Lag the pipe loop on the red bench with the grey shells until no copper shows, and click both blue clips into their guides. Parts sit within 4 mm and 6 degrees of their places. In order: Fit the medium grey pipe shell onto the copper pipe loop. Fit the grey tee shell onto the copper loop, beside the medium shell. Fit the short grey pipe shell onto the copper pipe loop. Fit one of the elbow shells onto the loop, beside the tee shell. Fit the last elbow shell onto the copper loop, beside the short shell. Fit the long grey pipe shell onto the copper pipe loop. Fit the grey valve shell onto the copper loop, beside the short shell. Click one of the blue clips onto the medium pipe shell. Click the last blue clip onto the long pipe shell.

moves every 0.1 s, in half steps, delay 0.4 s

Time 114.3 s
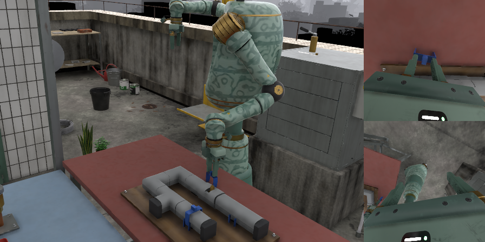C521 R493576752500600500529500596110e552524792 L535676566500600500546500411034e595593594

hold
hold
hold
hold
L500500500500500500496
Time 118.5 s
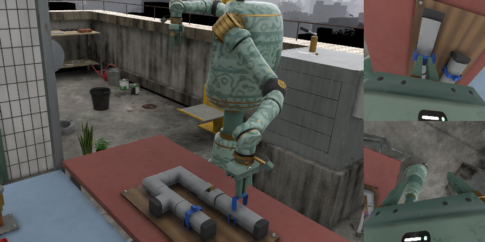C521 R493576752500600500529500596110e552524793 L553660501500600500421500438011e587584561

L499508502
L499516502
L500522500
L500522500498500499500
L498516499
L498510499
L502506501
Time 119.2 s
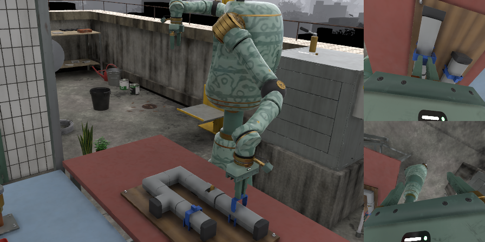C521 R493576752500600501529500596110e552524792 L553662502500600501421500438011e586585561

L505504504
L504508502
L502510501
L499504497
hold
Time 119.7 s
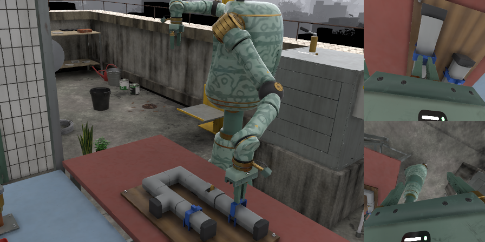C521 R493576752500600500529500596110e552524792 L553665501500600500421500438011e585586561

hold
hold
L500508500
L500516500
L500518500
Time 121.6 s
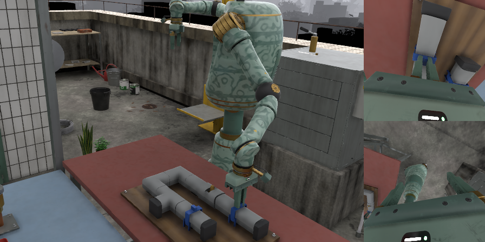C521 R493576753500600500529500596110e552524792 L553670501501600499421500438011e582588561

hold
L498496499
hold
hold
L498498499500500500523
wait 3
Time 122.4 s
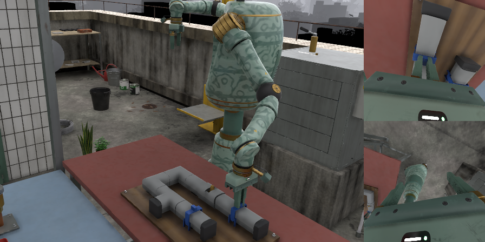C521 R493576752500600501529500596110e552524792 L553670501501600500421500438011e583588561

hold
hold
hold
hold
L500486500
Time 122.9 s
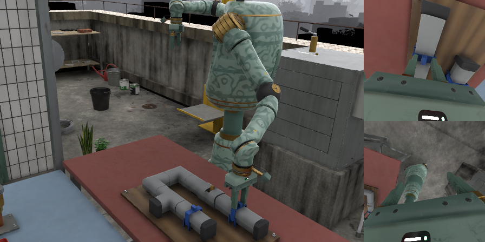C521 R493576752500600501529500596110e552524792 L553670501500600500421500438034e583588561

L501468503501500503540
L501444507501500503540e529484508
L498426514500500500540e537478511
L496432531500500500536
L497452549
L497474561
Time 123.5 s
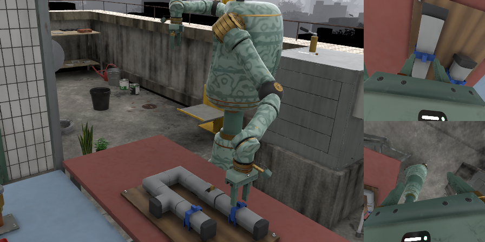C521 R493576752500600501529500596110e552524792 L553666502500600500421500438061e585587561

L494492562
L495500550
L497502533
L498502516
hold
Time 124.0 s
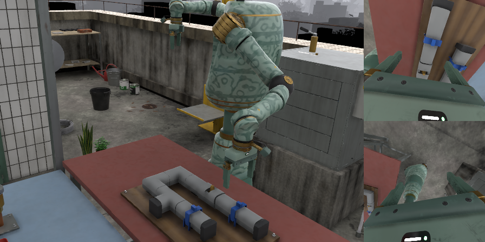C521 R493576752500600501529500596110e552523792 L552652515499600499421499438110e597582569

L500500500
hold
hold
hold
hold
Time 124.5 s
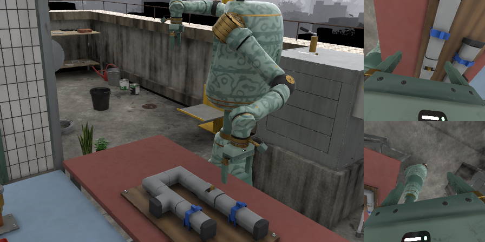C521 R493576752500600501529500596110e552523792 L551653519499600500421499438110e598582572

hold
hold
hold
hold
hold
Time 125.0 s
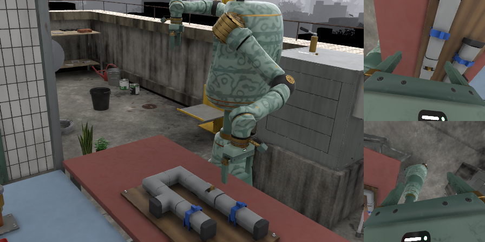C521 R493576752500600501529500596110e552523792 L552653519499600500421499438110e598582572

hold
hold
hold
hold
hold
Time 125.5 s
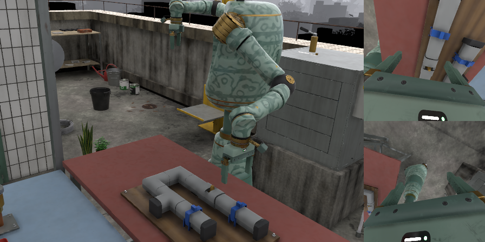C521 R493576752500600501529500596110e552523793 L552653519499600500421499438110e598582572

done
